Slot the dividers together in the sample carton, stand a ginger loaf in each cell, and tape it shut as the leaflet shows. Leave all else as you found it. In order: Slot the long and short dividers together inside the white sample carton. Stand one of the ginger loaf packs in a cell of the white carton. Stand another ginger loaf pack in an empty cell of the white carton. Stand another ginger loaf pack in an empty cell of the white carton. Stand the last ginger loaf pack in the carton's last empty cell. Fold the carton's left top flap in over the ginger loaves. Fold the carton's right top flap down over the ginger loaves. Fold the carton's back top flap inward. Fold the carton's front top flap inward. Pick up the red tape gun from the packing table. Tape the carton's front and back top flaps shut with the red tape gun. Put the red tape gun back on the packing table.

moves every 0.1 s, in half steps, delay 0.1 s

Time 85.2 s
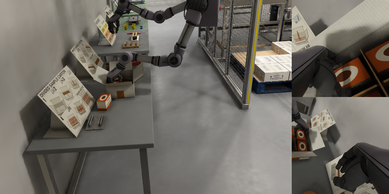C528 R425625769493599490432488428018t515530624i522563626m505563625r489540566l473538559e516603771 L428691658500600504599500514037t514491624i523422626m505455563r488457555l472459551e533650653

Lt500502500i500496500
Lt501502499
Lt501502499i501496499
Li501495499
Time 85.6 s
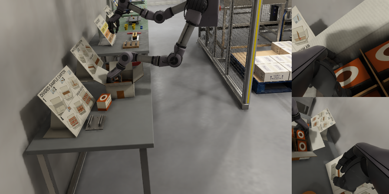C528 R425625769493599490432488428018t515530624i522563626m505563625r489540566l473538559e516603771 L428691658500600504599499514038t515491624i523421626m505455563r488457555l472459551e533650653

hold
Lt501505500i501491500m500501504r500502504l500502503
Lt500504500i501490499m500502507r500503506l501503505
Li501490499m500501509r500503507l501502506
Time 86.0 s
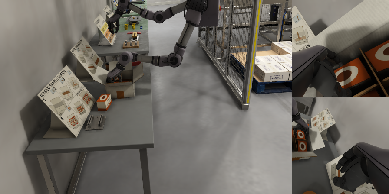C528 R425625769493599490432488428018t515530624i522563626m505563625r489540566l473538559e516603771 L428691658500600504599499514038t515491624i524419626m505456565r488458557l472461552e533650653

Lt500503500i501489499r500501506l500501505
Lt500503501m500499504r500500505l500500504
Li501491500m500500502
Lm500500502
